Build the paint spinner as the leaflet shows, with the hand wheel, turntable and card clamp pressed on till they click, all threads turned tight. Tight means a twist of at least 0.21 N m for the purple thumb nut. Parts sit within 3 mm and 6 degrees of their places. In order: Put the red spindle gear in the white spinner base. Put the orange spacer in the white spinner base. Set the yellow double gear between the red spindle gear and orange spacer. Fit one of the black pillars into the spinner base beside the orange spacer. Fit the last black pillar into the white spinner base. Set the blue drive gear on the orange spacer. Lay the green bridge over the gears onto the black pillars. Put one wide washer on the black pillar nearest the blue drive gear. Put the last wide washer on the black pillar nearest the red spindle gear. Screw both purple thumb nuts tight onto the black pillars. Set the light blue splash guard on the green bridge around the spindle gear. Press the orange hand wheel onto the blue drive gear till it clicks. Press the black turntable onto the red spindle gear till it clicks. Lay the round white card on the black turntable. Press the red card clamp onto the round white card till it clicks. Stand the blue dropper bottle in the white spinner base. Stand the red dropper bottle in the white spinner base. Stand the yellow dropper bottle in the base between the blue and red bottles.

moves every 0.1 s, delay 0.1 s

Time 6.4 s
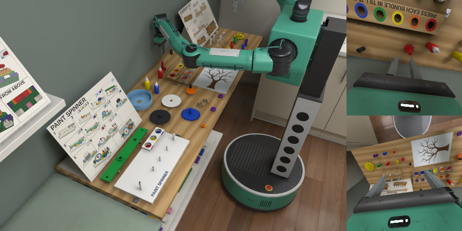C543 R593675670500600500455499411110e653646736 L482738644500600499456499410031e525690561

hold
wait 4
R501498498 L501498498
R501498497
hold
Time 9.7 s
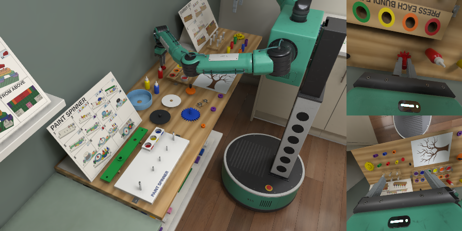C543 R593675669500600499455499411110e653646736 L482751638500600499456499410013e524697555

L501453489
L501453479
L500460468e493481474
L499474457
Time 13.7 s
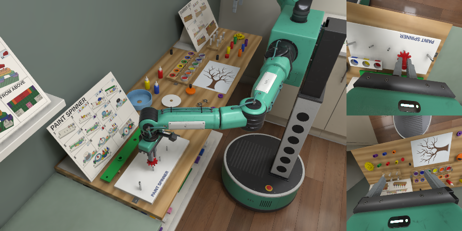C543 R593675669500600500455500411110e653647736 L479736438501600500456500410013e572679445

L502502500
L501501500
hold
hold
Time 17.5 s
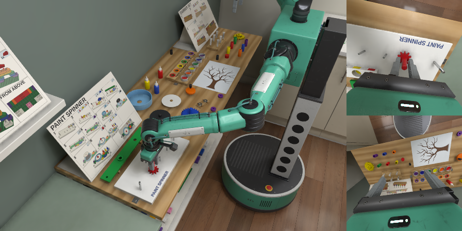C543 R593675669500600500455500411110e653647736 L480750438501600499456499410023e572680445

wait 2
L501486500
L503473502
L510466511
L519466521500500501516
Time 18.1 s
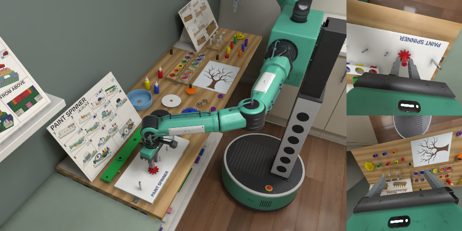C543 R593675669500600500455500411110e653647736 L480745439501600499456499410023e573679444

L528475532
L534488539
L537496543
L537499544
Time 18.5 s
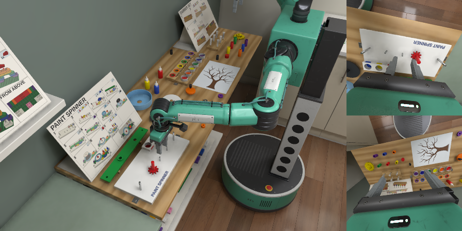C543 R593675669500600500455500411110e653647736 L491735452499600498456498410039e583673440

L537499544501499499500e516494495
L537499543e516497495
L537499543
L538500544
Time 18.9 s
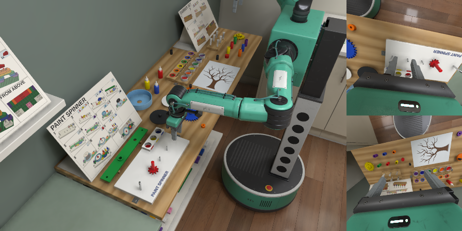C543 R593675669500600500455500411110e653646736 L506734471500600498457498410039e592669437

L538500544
L537500544
L537500544
L536502543
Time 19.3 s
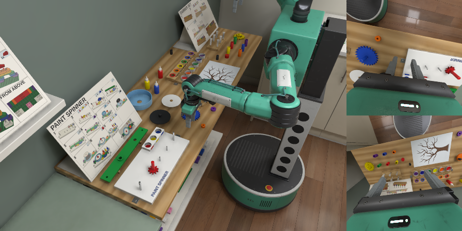C543 R593675669500600500455500411110e653646736 L522735490500600498457498410039e596667436

L533508539e492506501
L529515534
L520518523
L511518512
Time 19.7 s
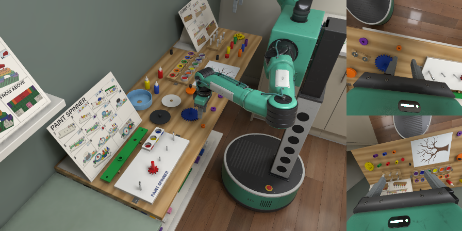C543 R593675669500600500455500411110e653646736 L536738507500600499457499410039e593668437

L506514505
L503510502
L501506500
L501503500
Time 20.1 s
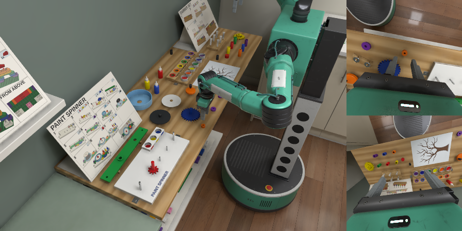C543 R593675669500600500455500411110e653646736 L538745510500600499457499410039e591669437

hold
hold
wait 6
L501500500
hold
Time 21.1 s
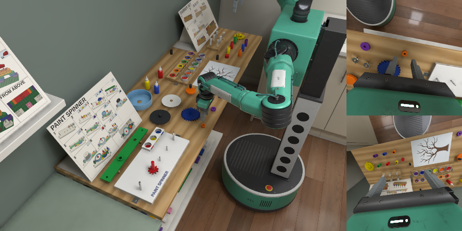C543 R593675669500600500455499411110e653646736 L538746510500600499457499410039e591669437

hold
hold
L501507500
L501516499
L501521499
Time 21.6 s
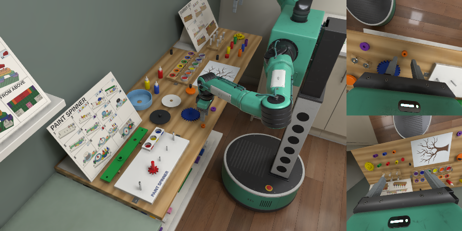C543 R593675669500600500455499411110e653646736 L538748510500600499457499410039e590669438

L501522500
L501518500
L502514500
L501511500
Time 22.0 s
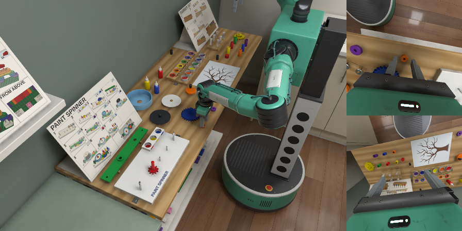C543 R593675669500600500455500411110e653646736 L538757510500600499457499410039e587670438

L501509500
L502505500
hold
hold
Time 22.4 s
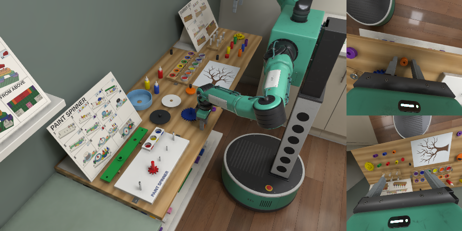C543 R593675669500600500455500411110e653646736 L538762510500600499457499410039e586671439

L501499501501500500461
hold
hold
hold
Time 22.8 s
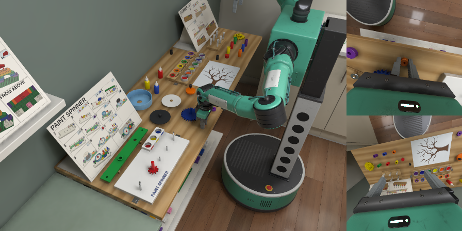C543 R593675669500600500455500411110e653646736 L538762510500600500457500410020e586671439

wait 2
L501488500
L500475499
L499464498e512498496
L496457495
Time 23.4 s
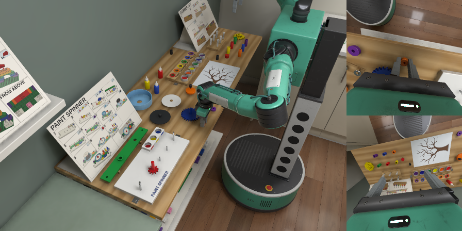C543 R593675669500600500455500411110e653646736 L538757510500600500457500410020e588669438

L489456489
L481460481499500500500
L473472474
L468484468
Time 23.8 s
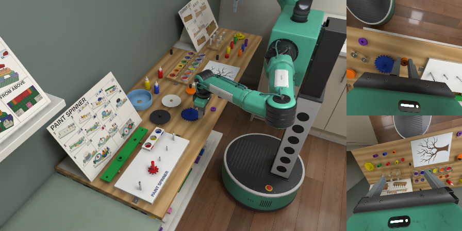C543 R593675669500600500455499411110e653646736 L533738505500600500457500410020e594668437

L465493466
L464498465
L464499465
L464500465e487509503
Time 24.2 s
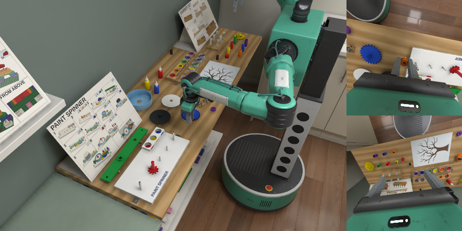C543 R593675669500600500455499411110e653646736 L517734490501600500457500410020e593668437

L464502466e484512504
L465504466
L471510471
L478515478
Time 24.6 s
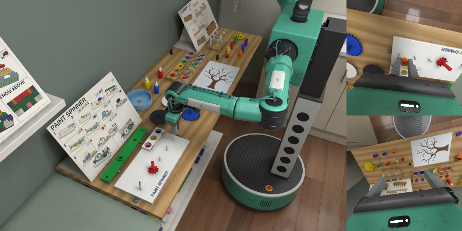C543 R593675669500600500455499411110e653646736 L501735474501600500457500410020e587672438

L486516487
L494515494
L498511498
L501507499
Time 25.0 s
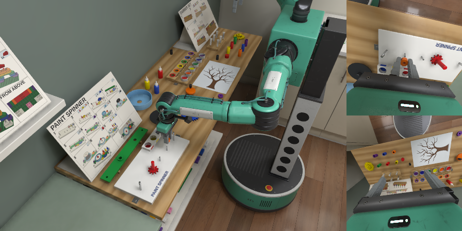C543 R593675669500600500455500411110e653646736 L494742467501600499457500410020e582674440

L501504500
L501503500
hold
hold
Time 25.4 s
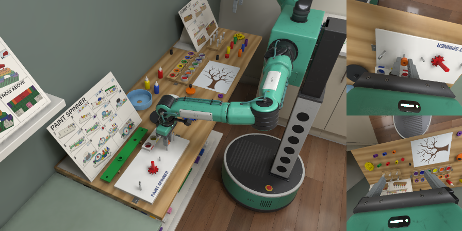C543 R593675669500600500455500411110e653646736 L494745467500600499457500410020e582674440

hold
hold
hold
L502498501
hold
L501498501
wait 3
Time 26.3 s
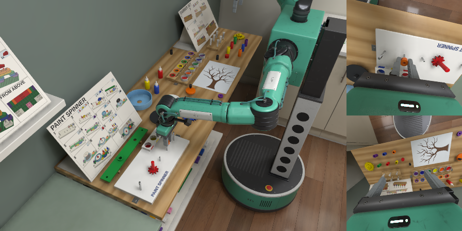C543 R593675669500600500455500411110e653646736 L494745467500600499457500410020e582674440

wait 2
L502504500
L502509500
L501509500
L500507501
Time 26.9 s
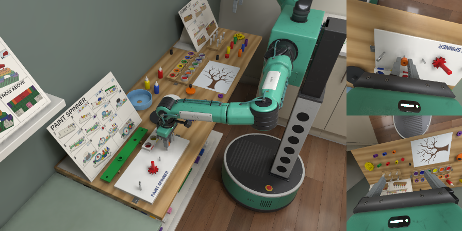C543 R593675669500600500455500411110e653646736 L494748467500600499457500410020e581674440

L499506501
L499505501
L500505501
L502504500
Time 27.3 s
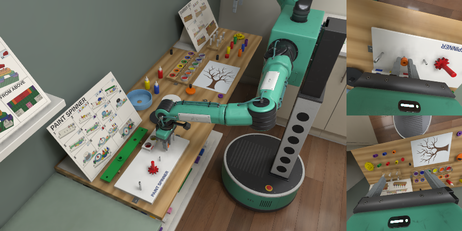C543 R593675669500600500455500411110e653646736 L493751467501600499457500410020e580675441

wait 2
L501498501
hold
L501500501
L501506500
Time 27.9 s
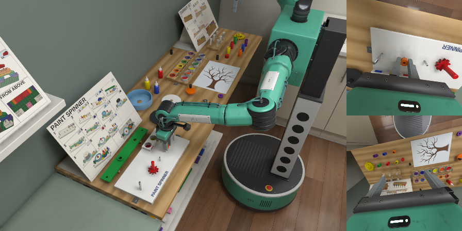C543 R593675669500600500455500411110e653646736 L493752467500600499457499410020e580675441

L502512500
L502511500
L501507500
L501503501
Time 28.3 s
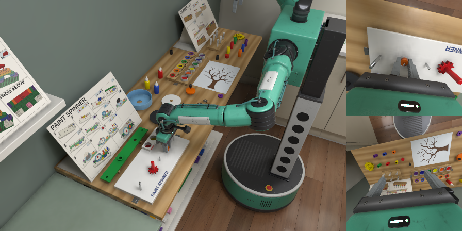C543 R593675669500600500455500411110e653646736 L494756467500600499457499410020e579675441

hold
hold
hold
L502500500500500500511
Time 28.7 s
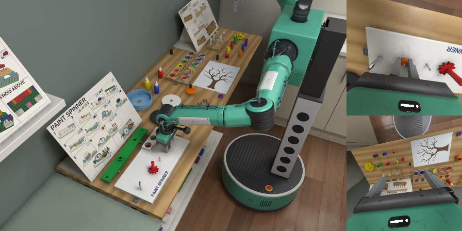C543 R593675669500600500455499411110e653646736 L493757467500600499457499410020e579676441

hold
hold
hold
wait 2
R505506509500500500460 L501486501
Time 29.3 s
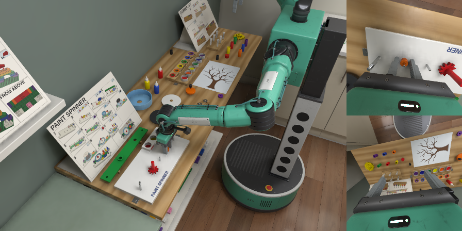C543 R593675669500600500455500411110e653646736 L494757467500600499457499410031e579675441

R508513519500501500460 L501472501
R512520529500502500460 L502459504
R515525535500503500500 L502451510
R516528538500503500500 L502453522500500501500
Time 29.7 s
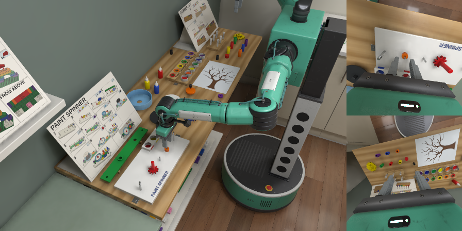C543 R596682678500600500453500412061e660652739 L494744468500600499457499410031e581674441

R516528539500502500500e540524508 L502462535501500501504
R516528539500502500500e541522505 L502477546501500502500
R515528539500503500500e540522503 L503490552501500502500
R515529539500503500500e537519500 L503496555501500502500
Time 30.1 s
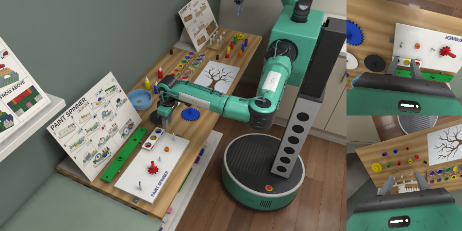C543 R603695696500600499450499414061e677663743 L494731485497600500457499410035e579675441

R515529540501503500500 L503498556502500503500
R516528539501503500500 L504499556502500503500
R516528539500503500500 L504499555501500502500
R515528539500502501500 L503499555502500502500
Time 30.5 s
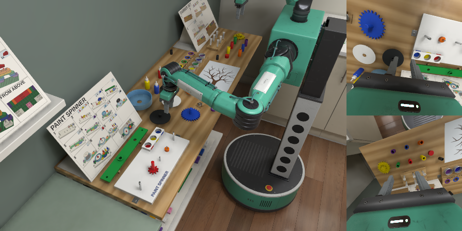C543 R609708713500600500446500416061e694671743 L495730510493600502457499410035e569680446

R514528539501502501500 L503499556502500503500
R515528538501503500500 L503499555501500503500e468512526
R515530537500503500500 L503499555501500502500
R513534534500503501500 L503499555502500502500
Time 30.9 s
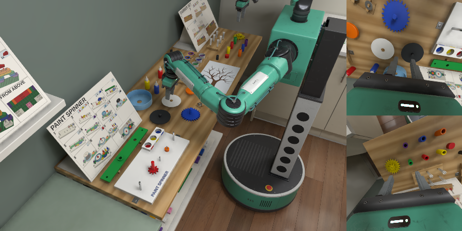C543 R615721731500600500442500418061e707677740 L495730534490599503457499410035e556686456

R511537529501503500500 L503499555502501503500
R509539521501503500500 L503499554502501503500
R506538513500503501500 L502499554502500503500
R503529506 L503499554
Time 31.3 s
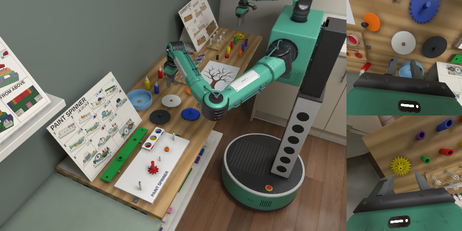C543 R620738743500600500439500421061e713679738 L496730559486599506457499410035e543691470

R501519502501501500500 L503499554501500502500e474506544
R501509499 L502499554502500503500
L503499554502500503500
L503499554502500503500
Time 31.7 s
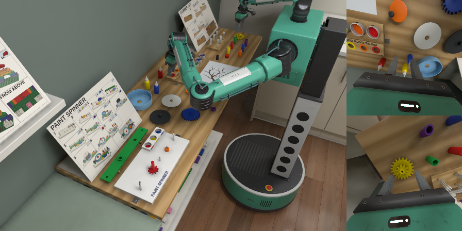C543 R620746744500600500438500422061e713680738 L496730584482598507457499410035e531695490

R500498499 L503499554502500503500
L503499554502500503500
L503499554502500503500e490501550
L503499554501500503500e492497552
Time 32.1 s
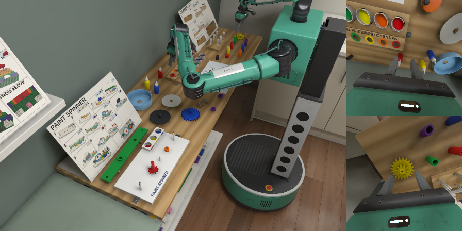C543 R620746744500600500438500422061e713680737 L497730609478597510457499410035e524697511

L503499553501500503500
L502498553502501503500
L502499554502501503500
L502499553502500503500
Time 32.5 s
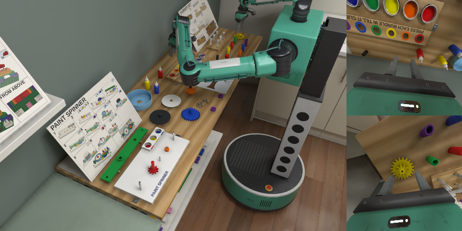C543 R620746744500600500438500422061e713680737 L497730634474596511457499410035e522696534

L502498553502500503500e507495551
L503498554502500503500e510493552
L503499554502500503500e513492552
L502502553502500503500
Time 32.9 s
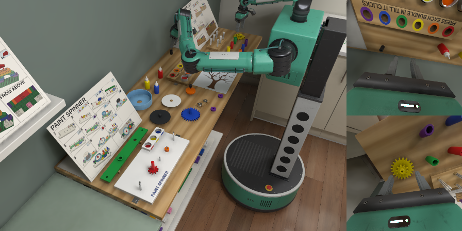C543 R620746744500600500438500422061e713680737 L498730658471595512457499410035e524694558

L501506551502500503500
L501517543502500503500
L501526532503500503500
L500526518502500503500
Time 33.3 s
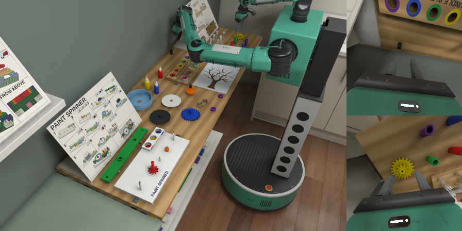C543 R620746744500600500438500422061e713680737 L499736680467593514457498410035e533693579

L499521506
L500515500501500501500
L501511499502501501500
L500506499
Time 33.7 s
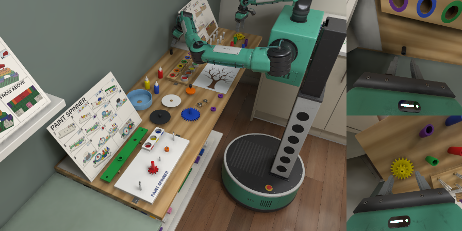C543 R620746744500600500438500422061e713680737 L499745684465592515457499410035e536698584

L500503498
hold
hold
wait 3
L500500497
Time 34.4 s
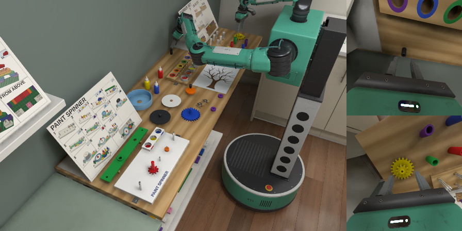C543 R620746744500600500438500422061e713680737 L499746684464592517456499410035e536699583

hold
L500499497
hold
hold
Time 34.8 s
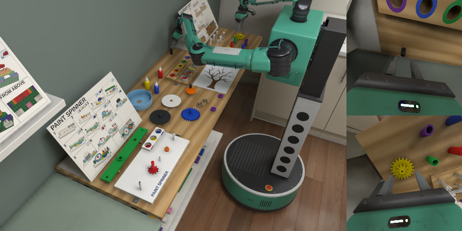C543 R620746744500600500438500422061e713680737 L498746683464592516456499410035e536700582

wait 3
L497507502
L493517506e509502514
L493522506
L495521503
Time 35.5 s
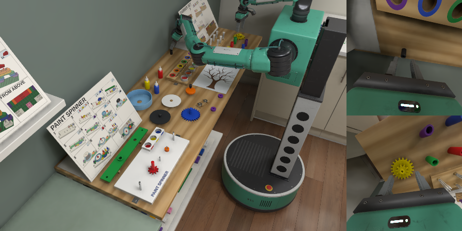C543 R620746744500600500438500422061e713680737 L497750684465592516456499410035e537700585

L499518500
L500513499
L501506499500500500500
hold
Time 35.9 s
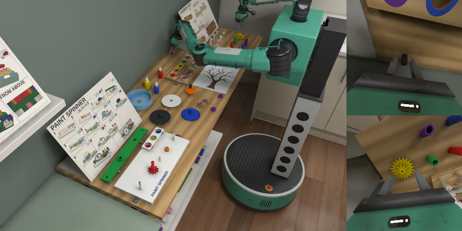C543 R620746744500600500438500422061e713680737 L495759686464592516456499410035e540704587

hold
L500499498500500500465
hold
hold
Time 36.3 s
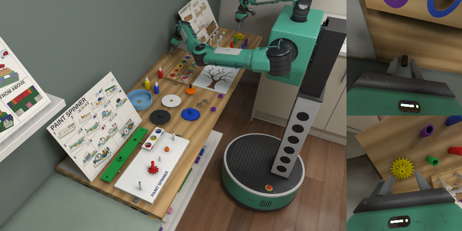C543 R620746744500600500438500422061e713680737 L495759686464592516456499410027e540704587

hold
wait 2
R502508500500497500500 L501488498
R504517502500495500500 L501476498
R504520502500496500500 L500465498
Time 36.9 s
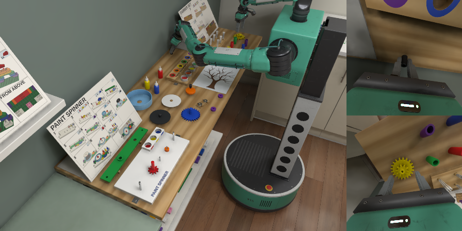C543 R620748745500600500439500420061e713680737 L495758686464592516456499410017e540703587

R503519501500497500500 L501458498
R502516500 L501456499e497475504
R501511499500500500460 L501460499
R501505499500500500460 L500469498
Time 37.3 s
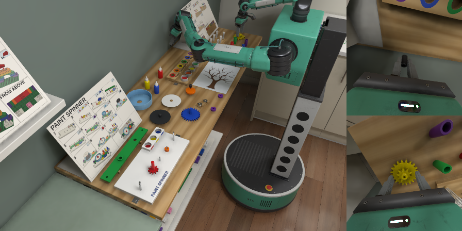C543 R621757746500600500443500418061e712681738 L495741686464592516456499410017e537695586

R501501499500500500460 L501480498
R501500498500500500490 L500490499
R501500498500500500490
R501500499500500500490 L501499499
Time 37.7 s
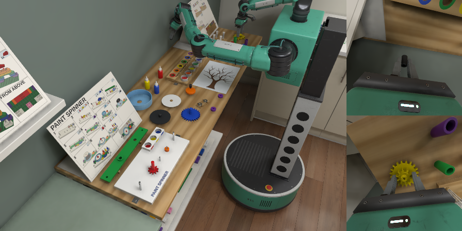C543 R621758746500600500443500418043e712681738 L495731686465592516456499410017e537690587

hold
hold
L500499498
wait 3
R501490499 L507493495
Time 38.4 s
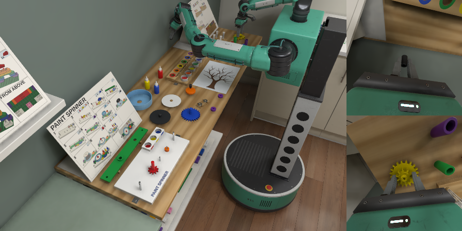C543 R621758746500600499443500418043e712681738 L495731686465592516456499410017e537690587

R501478499 L515487491
R500465498 L527487485
R500456498 L537492480
R500455498 L542496477e491506482
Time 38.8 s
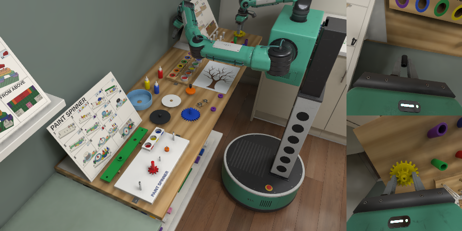C543 R621749746500600500443500418043e714680737 L502727683464592516456499410017e534690582

R501460499 L543498477e493506485
R500470499 L544499477e495508488
R500480499 L544500477e496508489
R500489499 L541500478e497506491
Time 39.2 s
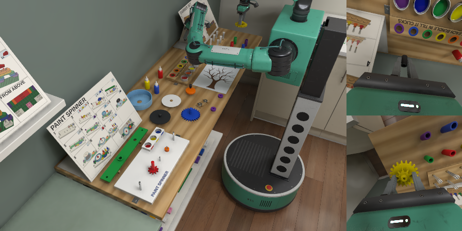C543 R621733746500600499443499418043e715679737 L520726674464592517456499410017e530693574

L536500481
L527500486
L518500490
L509500494
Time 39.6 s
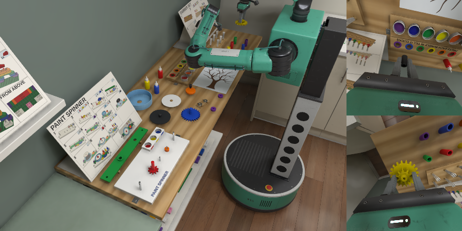C543 R621730746500600499443499418043e714679737 L536726666464592517456499410017e529696570

hold
hold
hold
B500503500
